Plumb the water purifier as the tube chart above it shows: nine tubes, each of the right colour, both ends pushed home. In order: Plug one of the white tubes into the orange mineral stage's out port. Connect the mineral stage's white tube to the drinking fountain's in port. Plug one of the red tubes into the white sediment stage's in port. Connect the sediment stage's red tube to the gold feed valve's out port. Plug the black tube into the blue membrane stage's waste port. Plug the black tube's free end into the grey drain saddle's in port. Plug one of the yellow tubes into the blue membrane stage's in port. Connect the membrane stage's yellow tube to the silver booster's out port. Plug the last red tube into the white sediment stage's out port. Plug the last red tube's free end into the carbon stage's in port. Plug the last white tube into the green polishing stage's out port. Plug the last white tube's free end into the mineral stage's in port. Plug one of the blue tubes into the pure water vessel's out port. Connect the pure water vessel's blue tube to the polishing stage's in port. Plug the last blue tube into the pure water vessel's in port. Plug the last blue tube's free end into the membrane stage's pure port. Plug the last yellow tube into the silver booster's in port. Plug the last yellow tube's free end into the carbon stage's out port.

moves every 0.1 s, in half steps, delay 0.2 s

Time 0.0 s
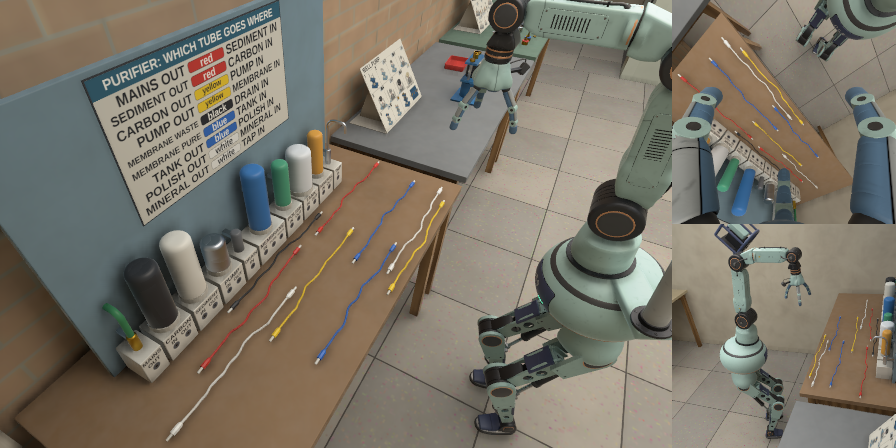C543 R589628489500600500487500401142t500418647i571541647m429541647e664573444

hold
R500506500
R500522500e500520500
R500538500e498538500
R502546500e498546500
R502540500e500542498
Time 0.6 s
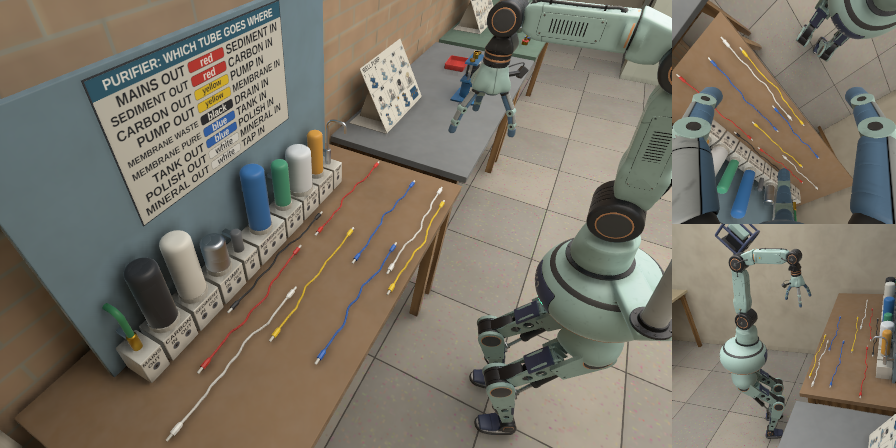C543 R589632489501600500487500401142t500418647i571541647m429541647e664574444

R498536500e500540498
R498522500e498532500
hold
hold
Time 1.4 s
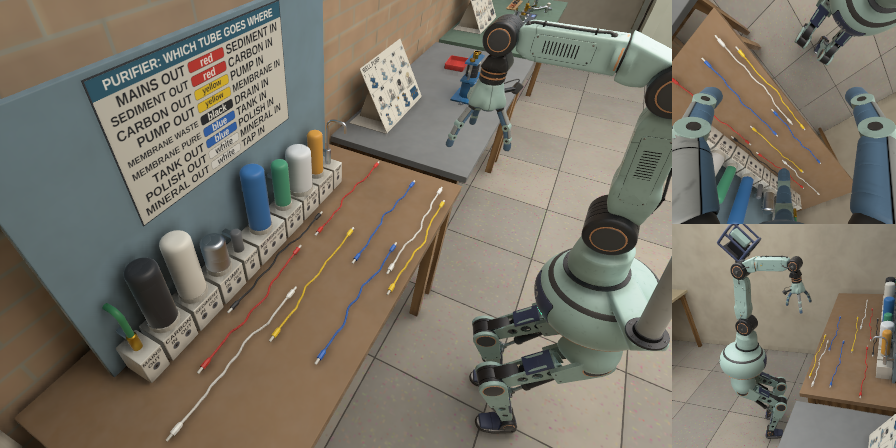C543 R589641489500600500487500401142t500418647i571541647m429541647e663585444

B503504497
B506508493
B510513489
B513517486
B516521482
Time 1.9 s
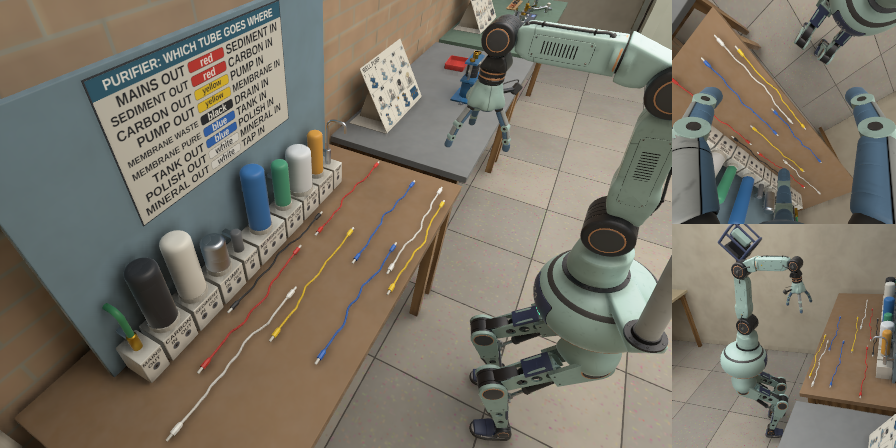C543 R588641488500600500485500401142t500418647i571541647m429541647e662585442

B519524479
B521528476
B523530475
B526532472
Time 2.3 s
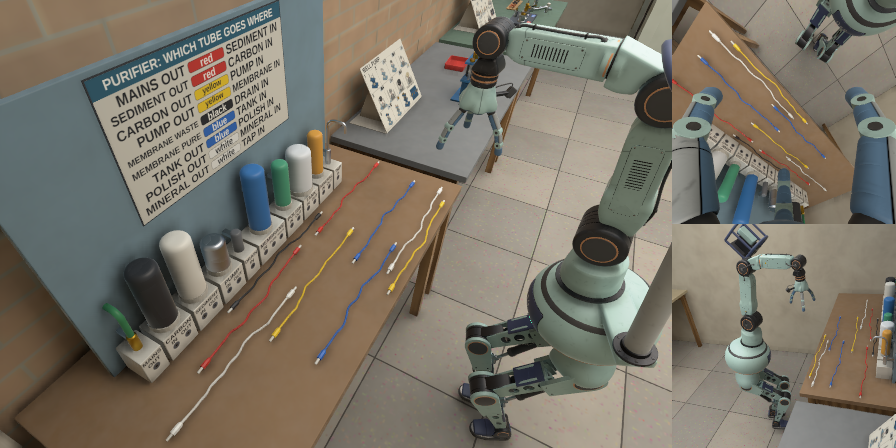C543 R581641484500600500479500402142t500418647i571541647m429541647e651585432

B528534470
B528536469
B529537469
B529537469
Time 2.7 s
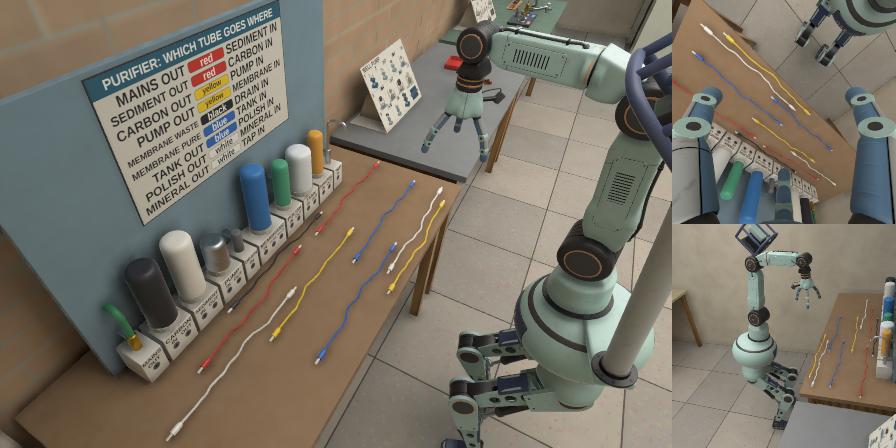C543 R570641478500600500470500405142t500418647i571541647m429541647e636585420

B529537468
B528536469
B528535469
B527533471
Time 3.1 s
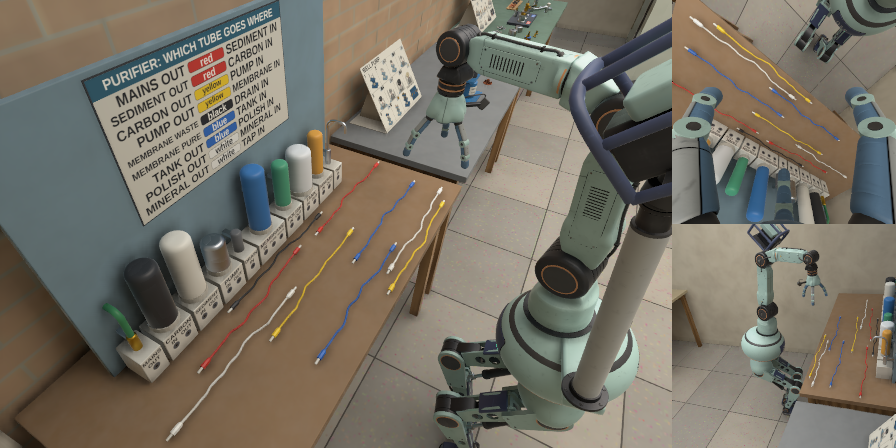C543 R560641473500600500462500407142t500418647i571541647m429541647e623585412

B524531473
B522529476
B520526478
B518522481
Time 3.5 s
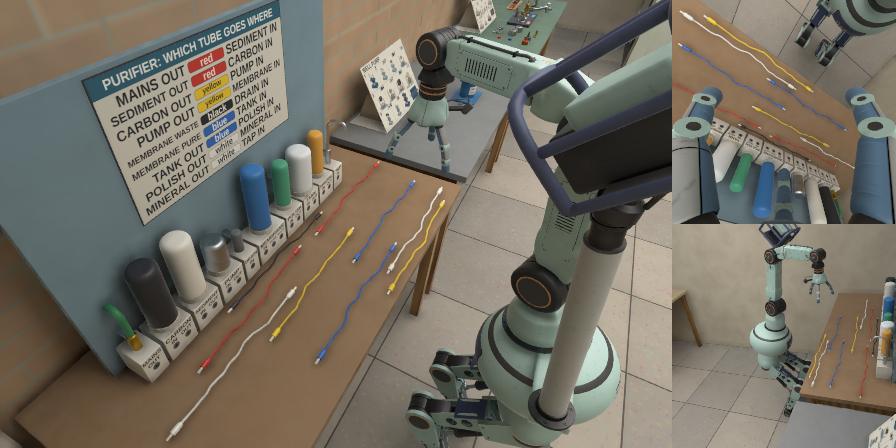C543 R549641469500600500454500411142t500418647i571541647m429541647e603585401

B515519484
B511515487
B508511490
B504506494
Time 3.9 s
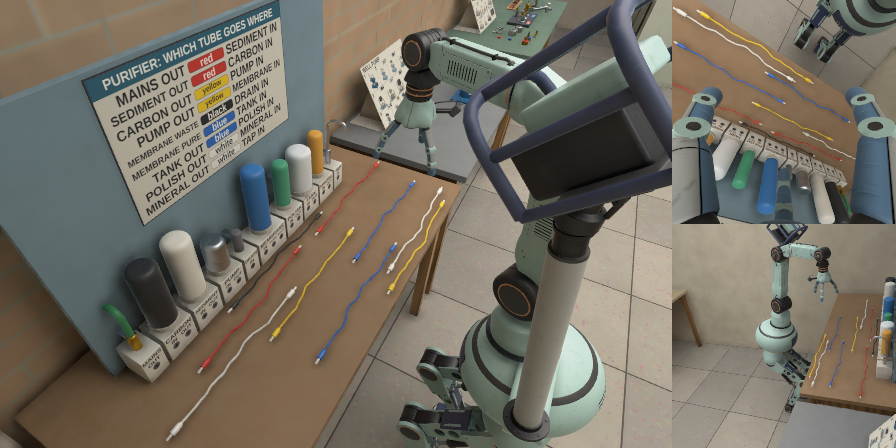C543 R542641468500600500449500414142t500418647i571541647m429541647e593585397

hold
hold
hold
hold
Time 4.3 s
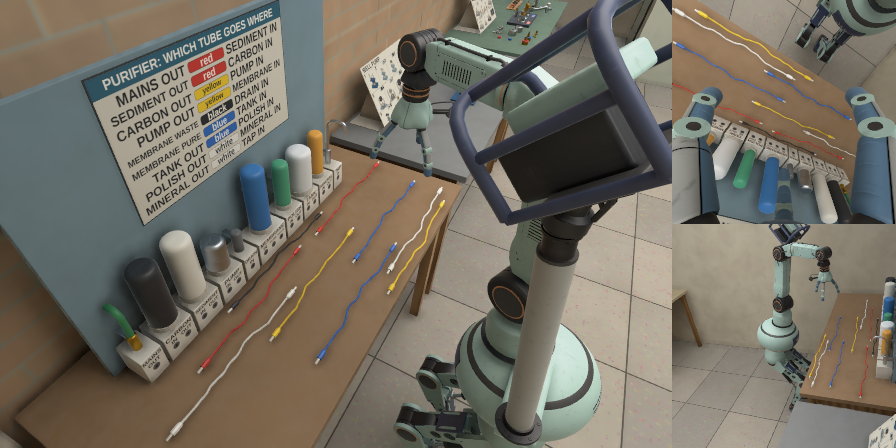C543 R541641467500600500448500414142t500418647i571541647m429541647e591585396

Rt500502500i497498500m503498500
Rt500503500i494497501m506497501
Rt500506501i481489505m519489505
Rt500507502i481489505m519489505
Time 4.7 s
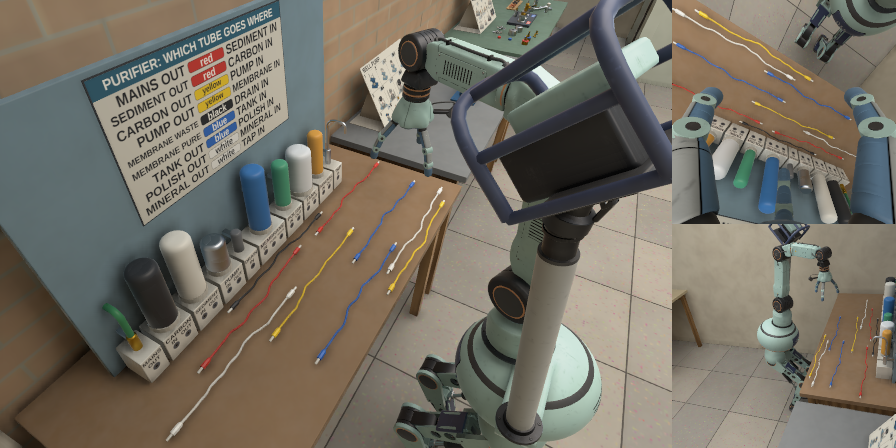C543 R541641467500600500448500414142t500419647i569540647m431540647e591585396

Rt500508501i481489503m519489503
Rt500507501i481489501m519489501
Rt500506501i481489500m519489500
Rt500507500i481489498m519489498
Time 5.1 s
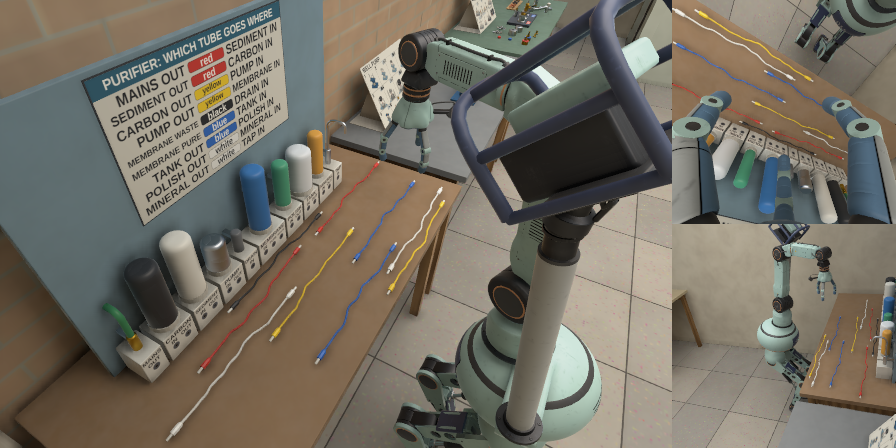C543 R541641467500600500448500414100t500430648i545526652m455526652e591585396

Rt500507500i482490497m518490497
Rt500509499i486492496m514492496
Rt500510498i491495496m509495496
Rt500509498
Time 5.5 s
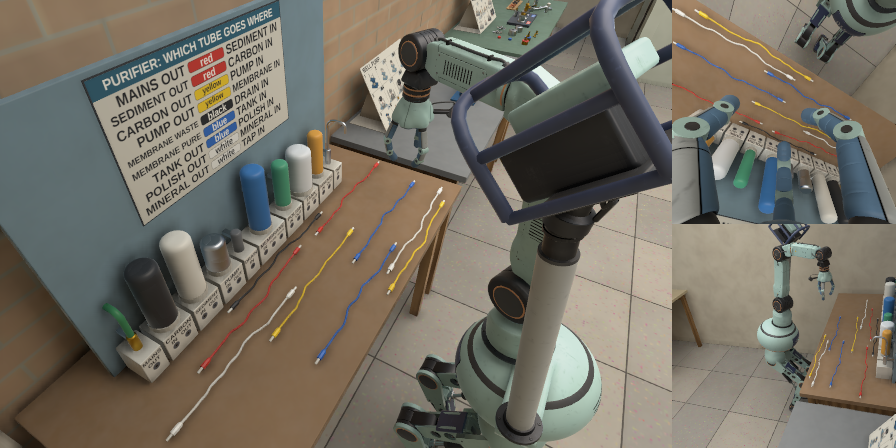C543 R541641467500600500448500414060t500439649i523513649m477513649e591585396

R498502500
R486514493498498500500
R469530486498496498500
R443554475496496496500
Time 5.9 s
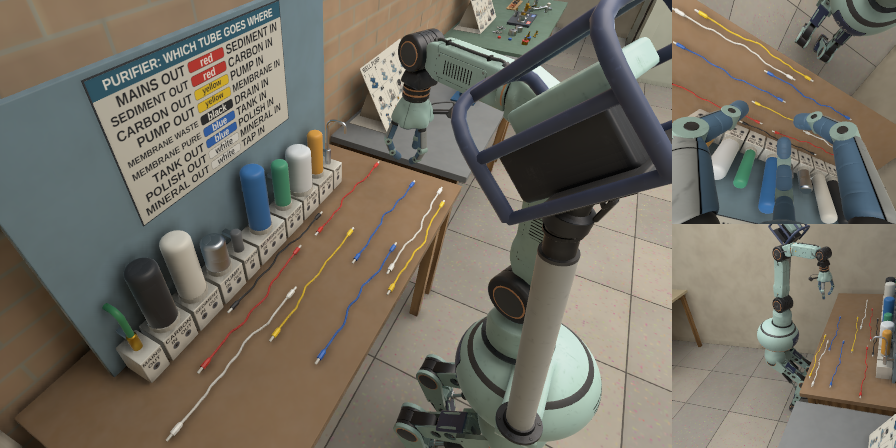C543 R540642467500600499449500414047t500448647i518511646m482511646e591585396

R422574466496494496500
R408586459496492496500
R402592454496494496500
R399596452498496496500
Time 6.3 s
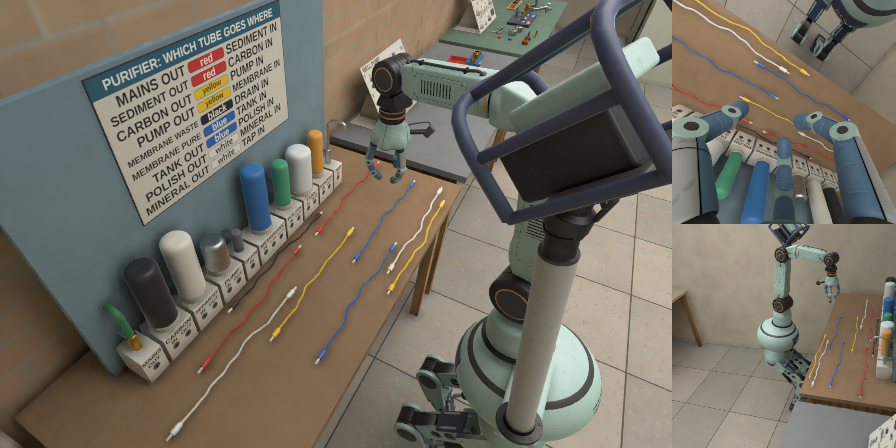C543 R525657460504600497453500412047t500448647i518511646m482511646e586586403

R399596452
R400594454502498500500
R400594454502500500500
R399596452504502502500
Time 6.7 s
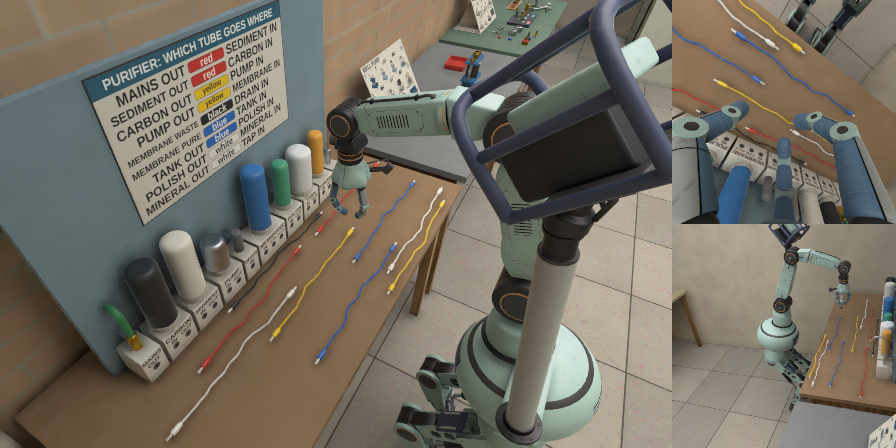C543 R506675451508600497455501411047t500448647i518511646m482511646e576590409

R401594452504504506500
R401594452506506508500
R404594455506506508500
R414592459504506508500
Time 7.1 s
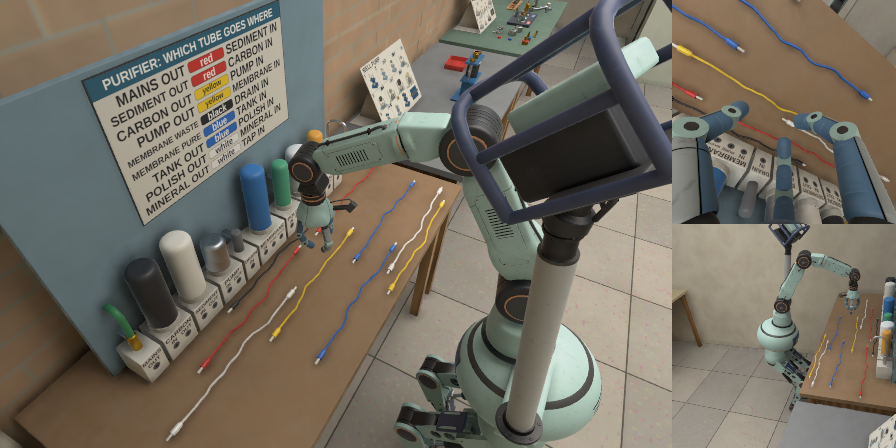C543 R484696441507600500453503412047t500448647i518511646m482511646e558598413

R424590466504506508500
R439580475
R457568482
R473550488
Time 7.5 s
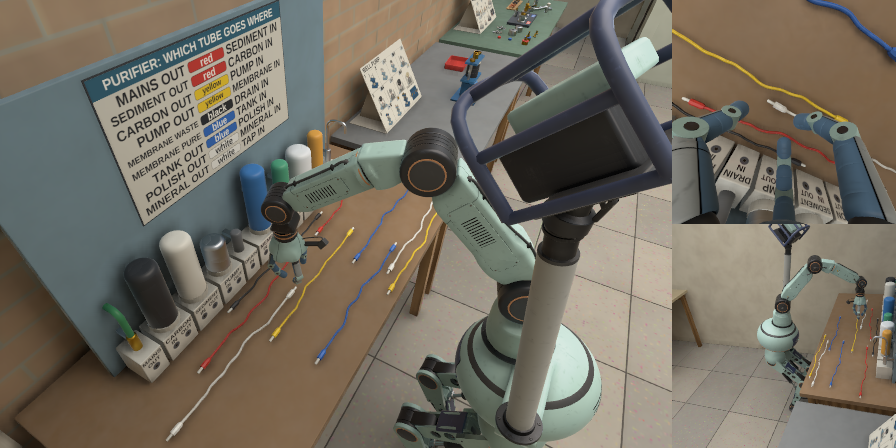C543 R466717432503600503450504414047t500448647i518511646m482511646e538612413

R484532493
R492516498
hold
R500500500
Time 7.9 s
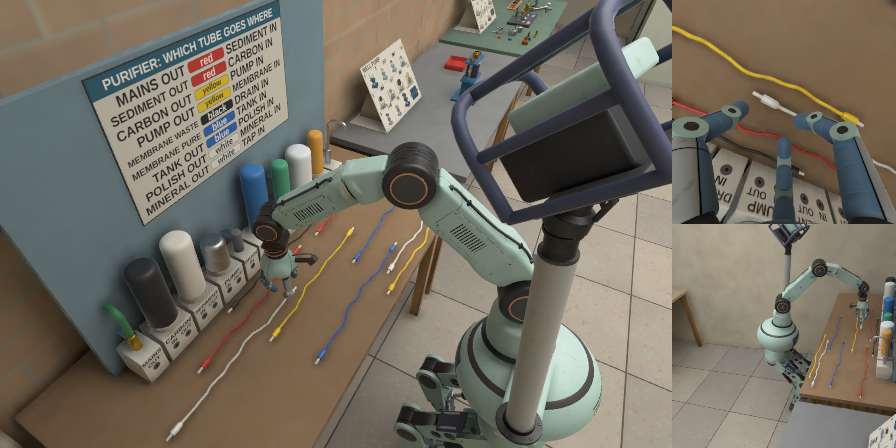C543 R461725430502600503449504414047t500448647i518511646m482511646e533617413

hold
R500502500
R500514500
R500528498
R500540498
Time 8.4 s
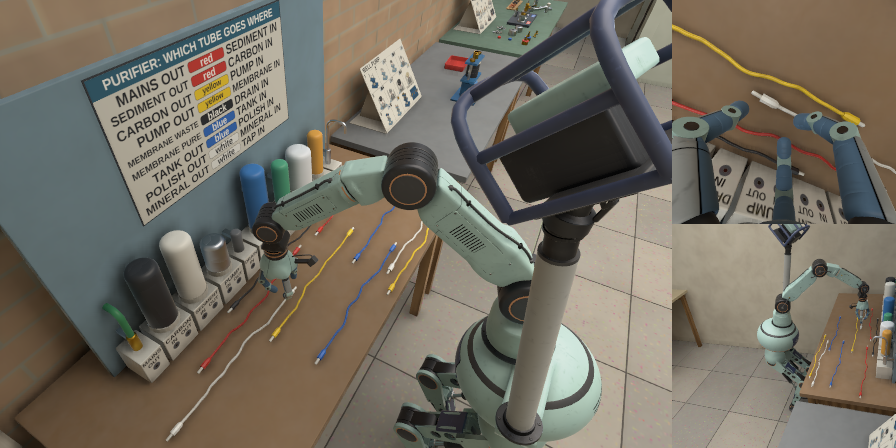C543 R461726430502600503449504414047t500448647i518511646m482511646e533618413

R500546500
R500540500
R500528500
R500514498
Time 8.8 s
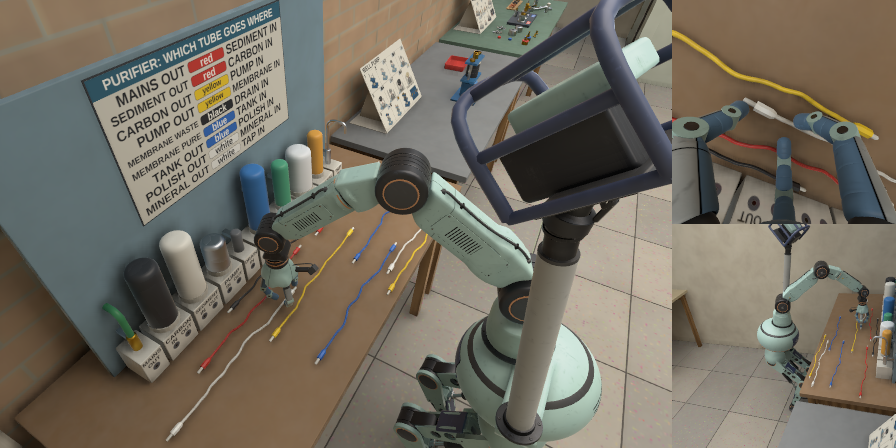C543 R461734430502600503449504414047t500448647i518511646m482511646e530621413

hold
R500502500t500501500
R500502500t500502500
Rt500503500i495497500m505497500
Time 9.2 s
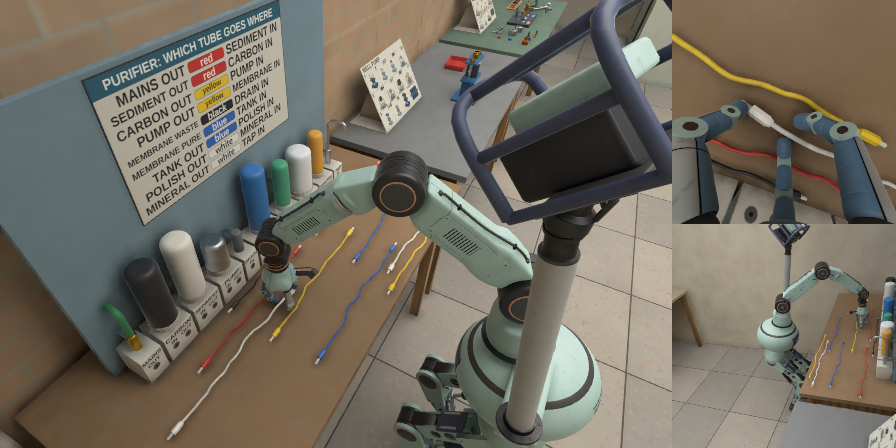C543 R461737429502600503449504414048t500447647i518511646m482511646e529623414

Ri492495501m508495501
Rt500503501i492495501m508495501
Ri491494498m509494498
Ri493496498m507496498
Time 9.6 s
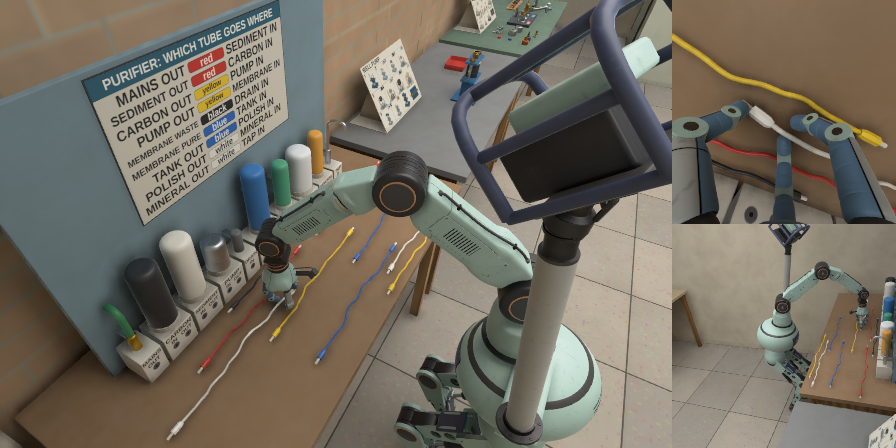C543 R461737429502600503449504414039t500448646i513508647m487508647e529623414

hold
Rt500501500
Rt500500499
hold
Rt500500499
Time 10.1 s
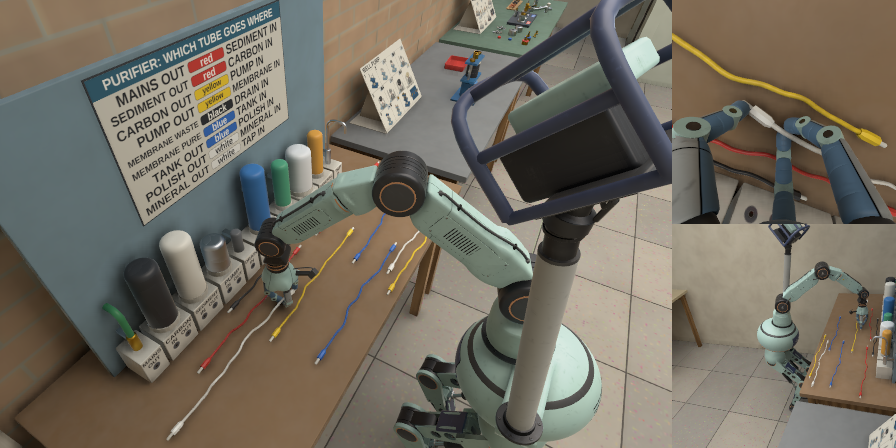C543 R461737429502600504449504414031t500448647i508504647m492504647e529623413

Rt500501499
hold
hold
R498498500504500496500t500502502
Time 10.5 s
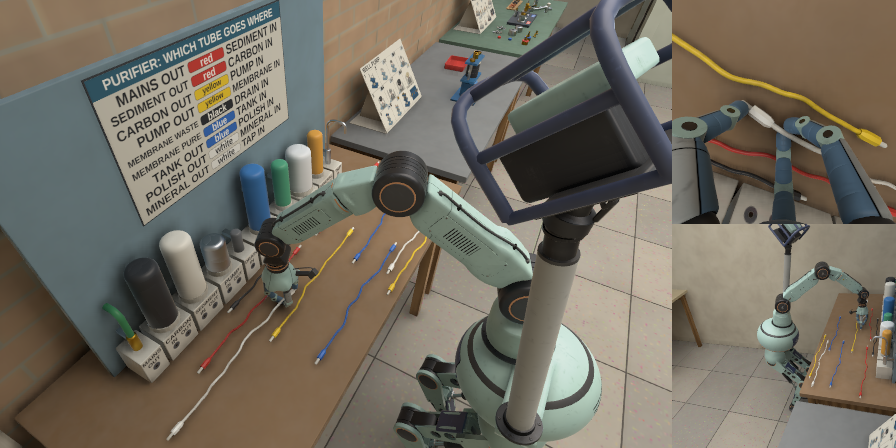C543 R461737429502600503449504414031t500447646i508504647m492504647e529623414

R498496498513498489500
R496494496527498479500
R496492494540498472500t500500501
R494490492550500471500t500499500
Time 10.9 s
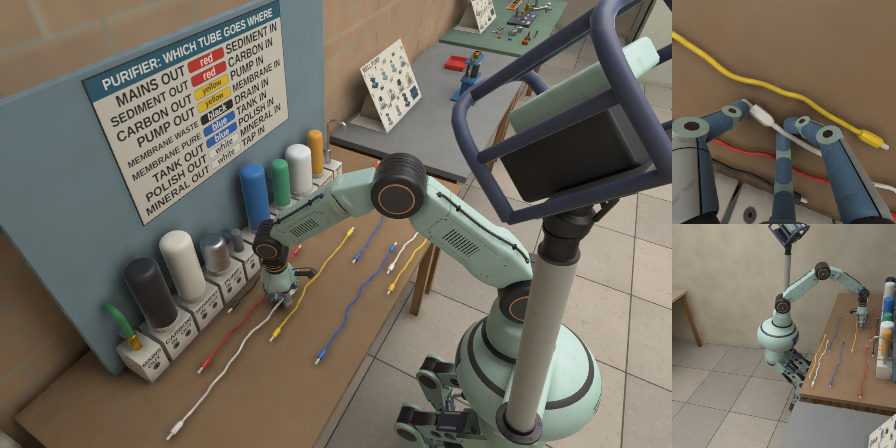C543 R461737429506600507450509414030t500448647i508504647m492504647e528624412

R494490492558500471500t500498499
R494490494558496469500t500499499
R496492494556496469500
R496494494554498471500
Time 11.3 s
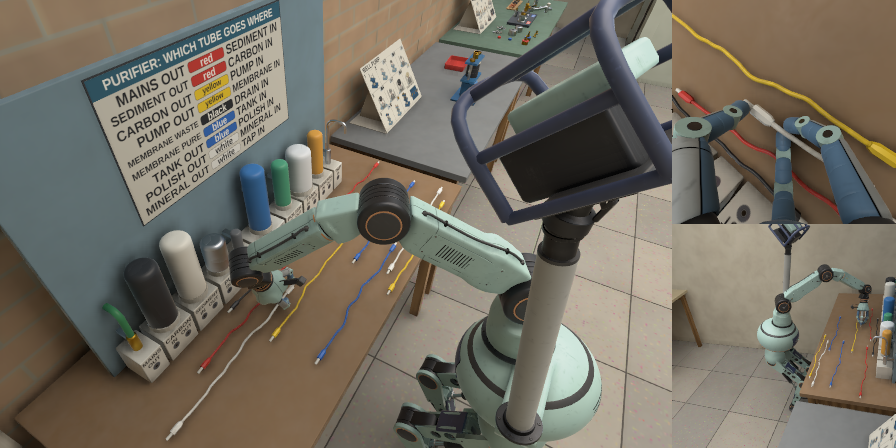C543 R461734429528585545459553426031t500447647i508503647m492504647e517638399

R496496494552500473500
R498498496541502480500
R500498498529502488500
R500498498514502495500
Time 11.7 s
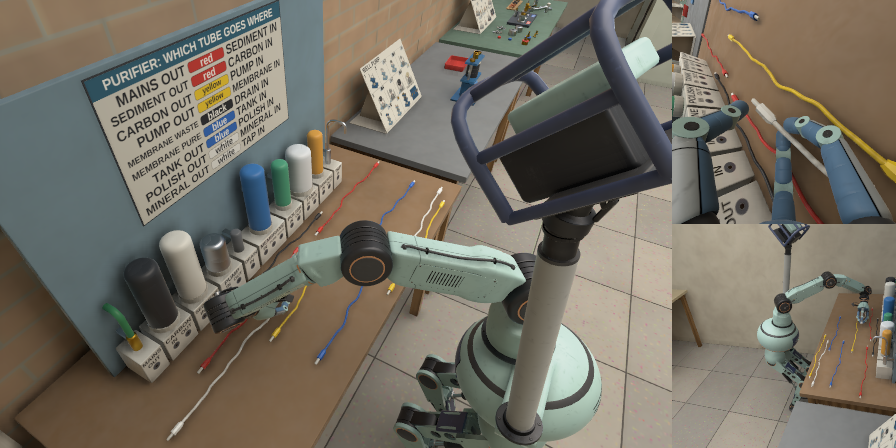C543 R461732428542556571473583451031t500447647i508503647m492504647e510657390

R500500500
hold
hold
Rt500506500i496499498m504499498
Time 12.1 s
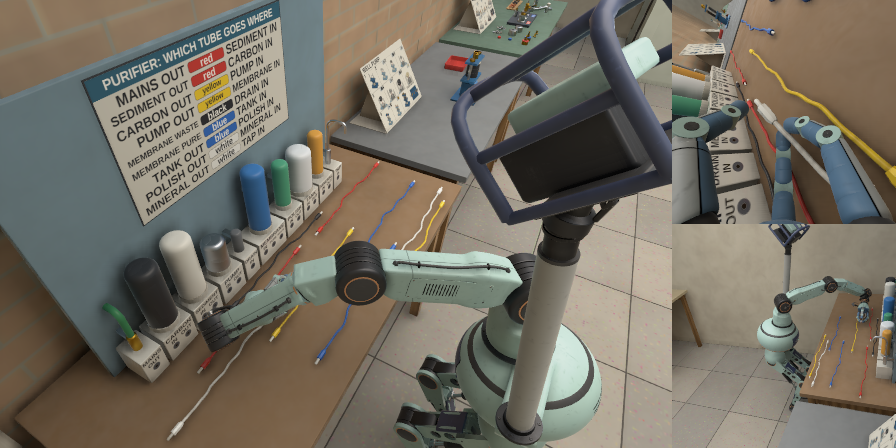C543 R461731428545547576476588459031t500447647i508503647m492504647e510661389

Rt500521501
Rt500513504
Rt500513503i496499498m504499498
Rt500516501
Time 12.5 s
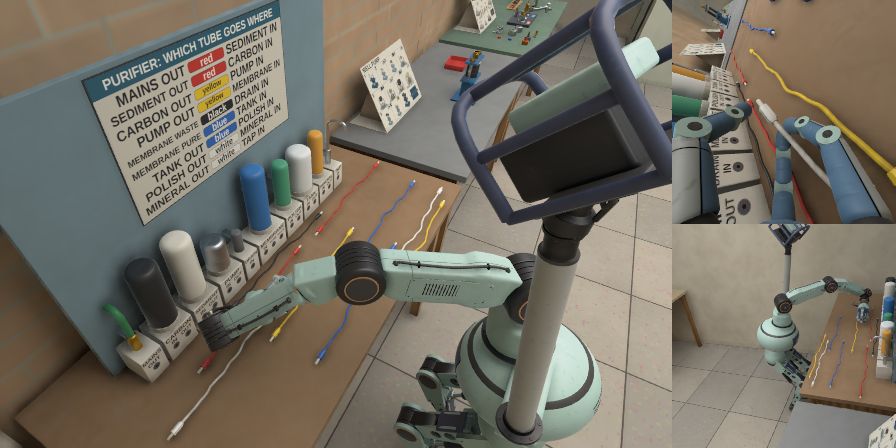C543 R461731428545547576476588459025t500455647i508503646m492503646e510661389

Rt500519498
Rt500520496
Rt500520495
Rt500519494
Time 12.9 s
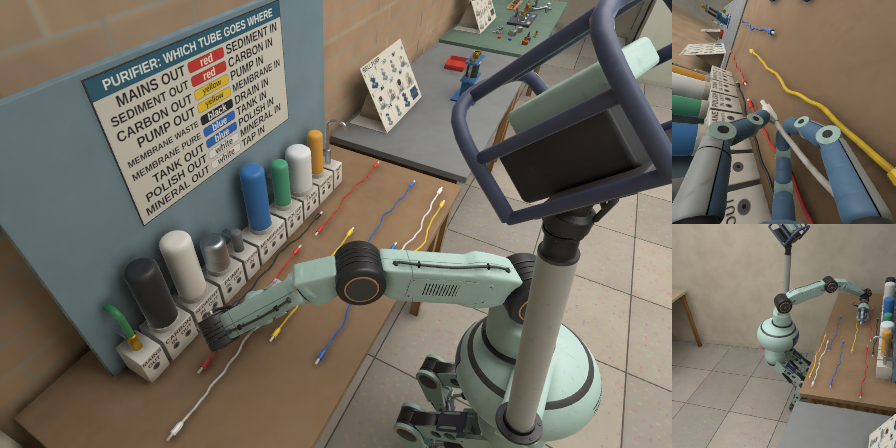C543 R461731428545547576476588459009t500479649i507503646m493503646e509661389

Rt500513495
Rt500508496
Rt500507497
hold
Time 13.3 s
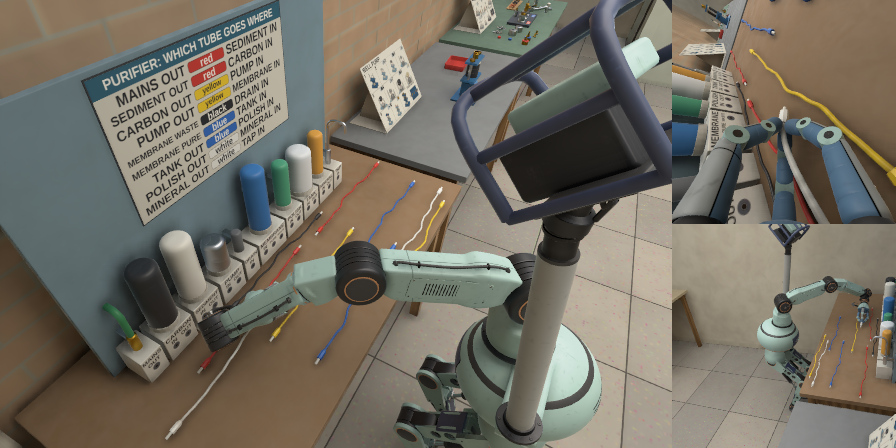C543 R461731428545547576476588459003t500489648i507506646m493505646e510661389

Rt500506497
R502488504498500500500
R506468508494502498500
R511434519486504499500
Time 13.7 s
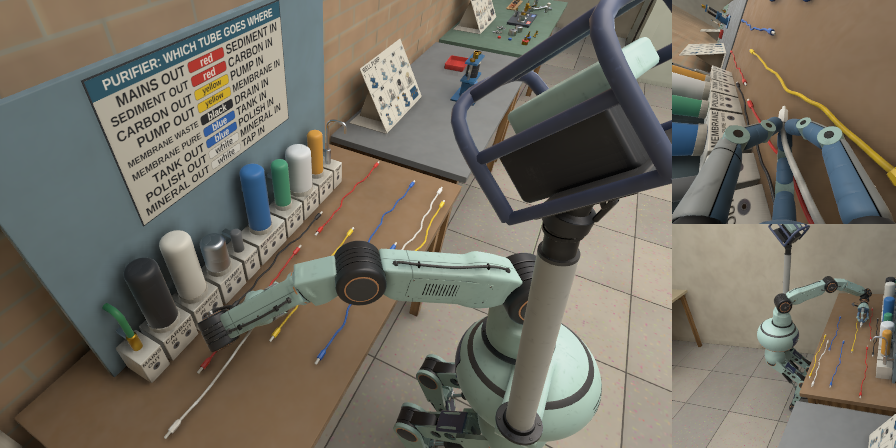C543 R461731428545548576476588459003t500489648i507506646m493505646e510660390

R514396529478506501500
R520364537472508504500
R526350542467508508500
R528342544467506514500
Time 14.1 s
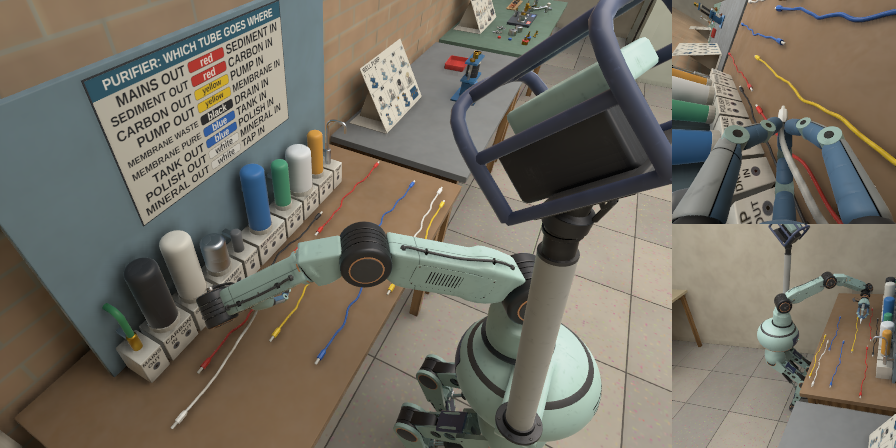C543 R463714433547557568474582449003t500489648i507506646m493505646e516641396

R527342546469504518500
R527340546469502522500
R530340544472500526500
R538358542476504529500
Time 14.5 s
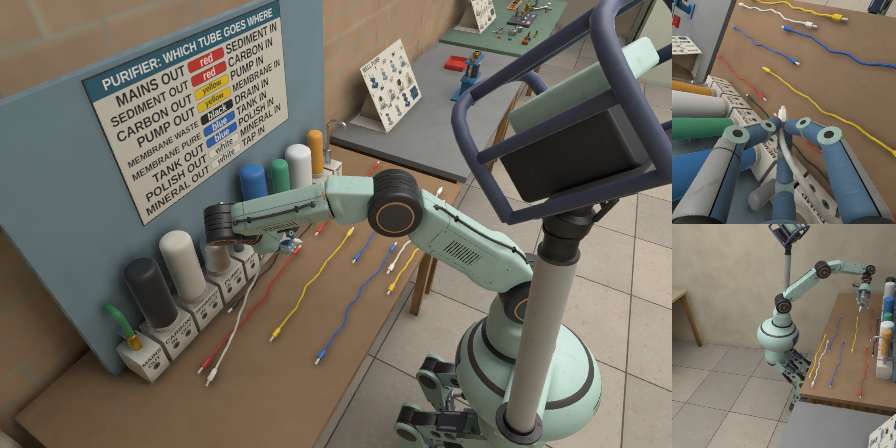C543 R468685441543574552465567434003t500489648i507506646m493505646e527623403

R548386539480514527500
R560418535485532525500
R576454530489552519500
R587478527489566513500
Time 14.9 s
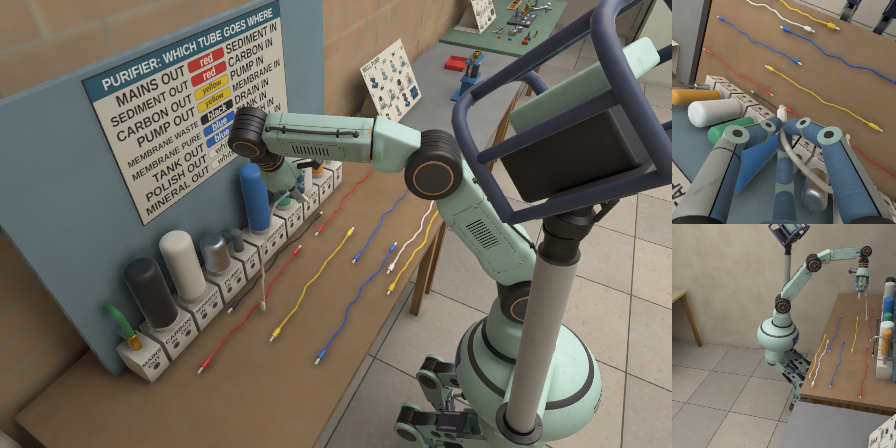C543 R476654450527589536450545426003t500489648i507506646m493506646e544606409

R593490525489574509500
R593496525492578508500
R593496525492580506500
R595496525492582504500
